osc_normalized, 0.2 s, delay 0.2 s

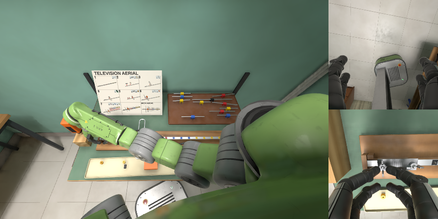R 487 168 81, -2 1 -100, -41 -91 0, 9, tips 18 -12 147, 18 13 147, -18 13 147, -18 -13 147. L 19 541 134, 0 0 -100, 96 -28 0, 126, tips 18 74 147, 18 -74 147, -18 -74 147, -18 74 147. Base. Head -25 55. Camera 97 -28 759, 52 -24 -82, -42 -91 0

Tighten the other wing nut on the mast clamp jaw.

[0.040, 0.022, -0.006, -0.010, 0.000, -0.649, 0.86, 0.000, 0.000, 0.000, 0.000, 0.000, 0.000, 0.000, 0.000, 0.000, 0.000, 0.000, 0.000, 0.003, 0.001, 0.000, 0.000, 0.000, 0.000, -1.00, 0.000, 0.000, 0.000, 0.000, 0.000, 0.000, 0.000, 0.000, 0.000, 0.000, 0.000, 0.000, 0.000, 0.000, 0.000, 0.000, 0.000]
